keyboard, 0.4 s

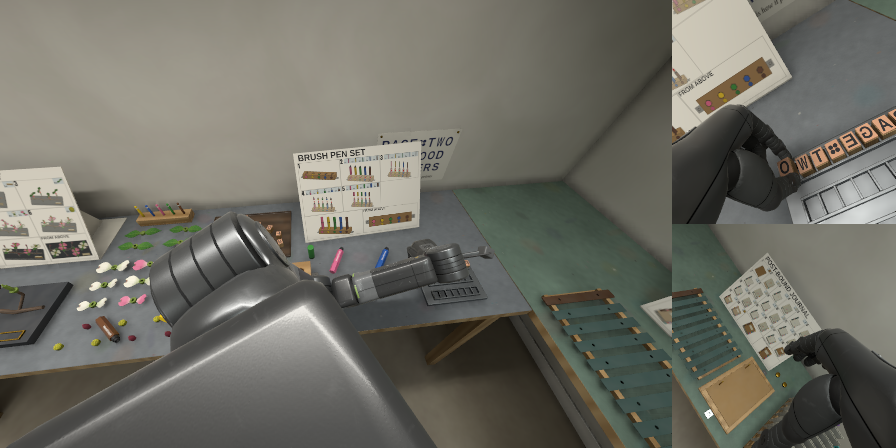R 604 191 -172, 0 100 0, 84 0 55, 96, tips 15 -12 123, 21 106 124, 4 106 125, -13 107 122, -28 104 102. L 272 623 387, 18 98 3, 13 1 -99, 5, tips 15 -32 124, 15 -61 125, 7 -45 63, -10 -42 56, -22 -42 51. Base. Head 57 48. Camera 670, 0 75 66, 100 0 0

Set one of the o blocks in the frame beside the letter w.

L> f10 x5
